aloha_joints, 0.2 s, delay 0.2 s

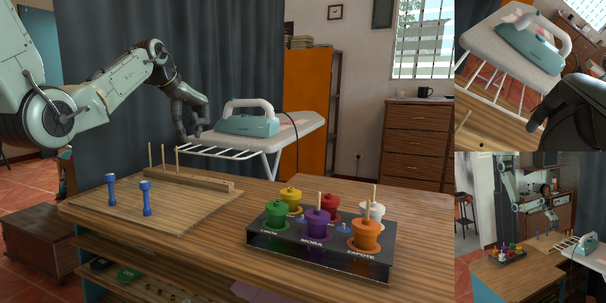R joints -42 17 99 -14 -77 19, 556 391 182, 7 2 -100, 93 37 7, 17, tips 20 30 149, 20 82 150, 8 52 89, -14 49 80. Torso joints 710. Base. Camera 251 -484 349, 42 87 -23, 90 -44 -1
[-0.741, 0.296, 1.730, -0.247, -1.349, 0.324, 0.15, 0.020, 0.030, 0.149, 0.020, 0.082, 0.150, 0.008, 0.052, 0.089, -0.014, 0.049, 0.080, 0.710, 0.000, 0.000, 0.000]

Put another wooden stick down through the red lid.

[-0.857, 0.398, 1.561, -0.276, -1.294, 0.396, 0.16, 0.020, 0.030, 0.149, 0.020, 0.082, 0.150, 0.008, 0.052, 0.089, -0.014, 0.049, 0.080, 0.710, 0.000, 0.000, 0.000]
